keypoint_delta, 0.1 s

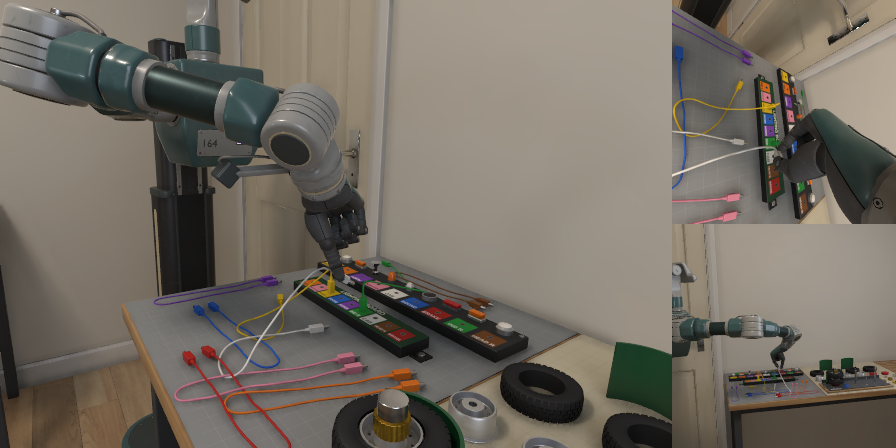R 9 188 565, 28 96 -1, 5 0 100, 0, tips 15 36 124, 16 56 126, 6 45 63, -10 43 56, -22 41 51. Base. Camera 293, 1 21 98, 100 -3 0

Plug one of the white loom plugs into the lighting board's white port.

R515497507475506495481506494t501509497i501490496m500500500r500500500l500500500
